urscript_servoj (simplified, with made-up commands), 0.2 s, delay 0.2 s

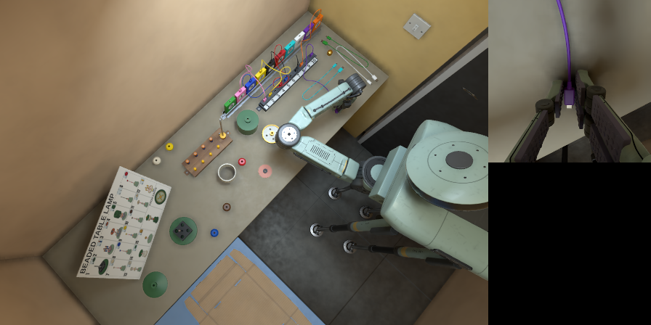R joints -8 92 85 126 -95 -93 113, 450 -320 18, 1 0 -100, -78 -63 -1, 15. Torso joints 607. Base. Camera 563 445 1440, 10 -21 -97, -87 -49 1
servoj([-0.1329, 1.6109, 1.4814, 2.1911, -1.6496, -1.6241, 1.9682])
rq_move(224)
set_torso([0.607])
set_base([0.000, 0.000, 0.0000])

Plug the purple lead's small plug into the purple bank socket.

servoj([-0.1295, 1.6070, 1.4809, 2.1814, -1.6497, -1.6211, 1.9742])
rq_move(218)
set_base([0.000, 0.000, 0.0001])
